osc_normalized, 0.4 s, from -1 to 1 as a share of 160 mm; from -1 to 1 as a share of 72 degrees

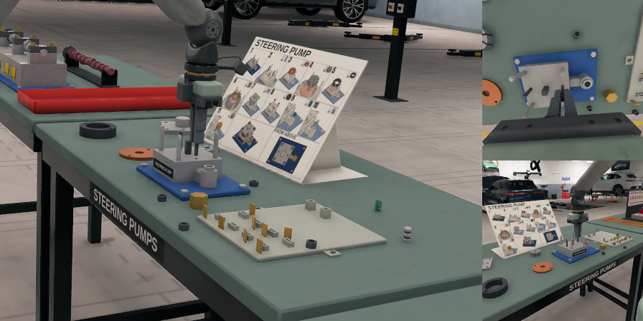R 559 -5 94, 0 0 -100, -2 -100 0, 6. Base. Camera -196 -1389 460, 51 82 -25, 86 -51 7

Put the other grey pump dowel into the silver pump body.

[-0.001, -0.001, -0.033, 0.004, -0.005, 0.000, 1.00, 0.000, 0.000, 0.000]
